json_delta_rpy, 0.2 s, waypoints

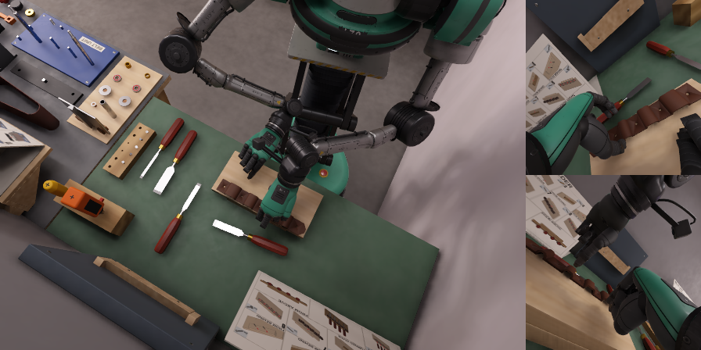R 396 -162 889, 61 -31 -73, 71 -19 68, 0, tips 21 44 81, 17 47 124, 6 44 74, -10 40 66, -22 38 60. L 480 -83 903, 0 0 -100, -97 24 0, 50, tips 15 -14 124, 23 -79 125, 7 -79 125, -10 -40 66, -21 -39 59. Base. Camera 679 -84 1732, -33 -5 -94, -25 97 4

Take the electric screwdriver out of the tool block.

{"right": {"position": {"x": 11.3, "y": -32.9, "z": -9.7}, "rotation": {"roll": -4.4, "pitch": -1.3, "yaw": -4.0}, "thumb": {"thumb_x": 0.0, "thumb_y": 0.0, "thumb_z": 0.8}, "middle": {"middle_x": 0.3, "middle_y": -0.1, "middle_z": 0.3}, "ring": {"ring_x": 0.0, "ring_y": 0.0, "ring_z": -0.1}, "little": {"little_x": -0.2, "little_y": 0.1, "little_z": 0.3}}, "left": {"position": {"x": 0.0, "y": -0.1, "z": 0.4}, "thumb": {"thumb_x": 0.1, "thumb_y": 0.3, "thumb_z": -0.2}, "index": {"index_x": 0.0, "index_y": -0.1, "index_z": 0.0}, "middle": {"middle_x": -0.1, "middle_y": 0.7, "middle_z": -0.1}, "ring": {"ring_x": -0.1, "ring_y": 0.0, "ring_z": -0.2}, "little": {"little_x": 0.2, "little_y": 0.0, "little_z": 0.1}}, "base": {"forward": 0.2, "left": 0.0, "turn_left": 0.0}}
